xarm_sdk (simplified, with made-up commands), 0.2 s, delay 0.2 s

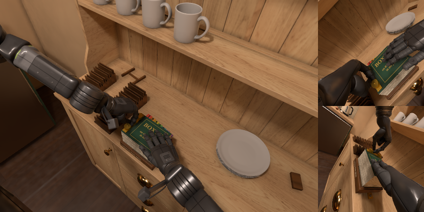R 394 -148 64, 18 21 -96, 59 76 28, 29, tips 56 104 74, 27 143 97, 6 153 102, -18 145 97, -40 123 85. L 441 3 127, 1 1 -100, -93 36 -1, 0, tips 8 -51 116, 22 -56 125, 10 -55 124, -10 -43 56, -22 -42 51. Base. Camera 120 -296 726, 57 31 -76, 51 -86 3
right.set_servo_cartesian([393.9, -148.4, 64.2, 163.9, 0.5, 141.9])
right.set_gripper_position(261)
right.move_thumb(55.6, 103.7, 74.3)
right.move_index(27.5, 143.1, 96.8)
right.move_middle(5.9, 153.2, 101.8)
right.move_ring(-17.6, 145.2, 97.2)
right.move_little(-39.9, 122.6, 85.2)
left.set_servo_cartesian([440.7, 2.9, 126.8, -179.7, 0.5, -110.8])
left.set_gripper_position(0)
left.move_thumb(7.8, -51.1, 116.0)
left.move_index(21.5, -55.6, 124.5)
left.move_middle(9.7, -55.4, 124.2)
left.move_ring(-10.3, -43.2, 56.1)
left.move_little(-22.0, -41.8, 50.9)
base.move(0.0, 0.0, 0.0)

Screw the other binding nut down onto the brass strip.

right.set_servo_cartesian([391.6, -149.7, 53.1, 167.9, -0.1, 141.5])
right.set_gripper_position(132)
right.move_thumb(55.6, 103.6, 74.4)
right.move_index(26.7, 142.5, 97.9)
right.move_middle(4.6, 132.6, 119.9)
right.move_ring(-17.6, 144.5, 97.7)
right.move_little(-39.8, 122.4, 85.6)
left.set_servo_cartesian([435.6, 1.7, 125.9, -180.2, 0.0, -118.8])
left.set_gripper_position(4)
left.move_thumb(18.0, -67.2, 109.2)
left.move_index(19.5, -36.6, 116.5)
left.move_middle(4.4, -36.9, 115.0)
left.move_ring(-10.7, -42.7, 55.7)
left.move_little(-21.6, -41.6, 51.3)
base.move(-0.2, 0.0, 0.0)
